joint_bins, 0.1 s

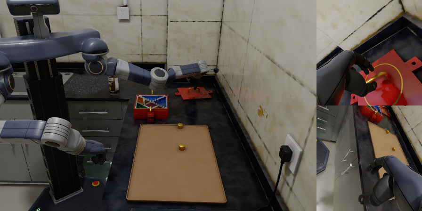R joints 22 80 -76 64 109 -84 -69, 509 -29 91, 0 0 -100, -34 94 0, 63, tips 15 7 124, 24 85 125, 7 85 125, -10 40 66, -21 39 60. L joints 59 76 66 29 -111 -72 76, 121 838 56, -22 11 -97, 86 -45 -24, 25, tips 15 -27 124, 23 -67 126, 6 -66 125, -10 -40 66, -21 -39 60. Torso joints 490. Base. Camera 1212 -268 684, -72 54 -45, 60 80 0

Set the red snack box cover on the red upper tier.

128 128 128 128 128 128 128 167 128 128 128 128 128 128 128 128 128 128 128 128 128 128 128 129 127 128 126 128 128 130 66 128 128 128 128 128 128 128 128 128 128 128 128 128 128 128 128 128 128 128
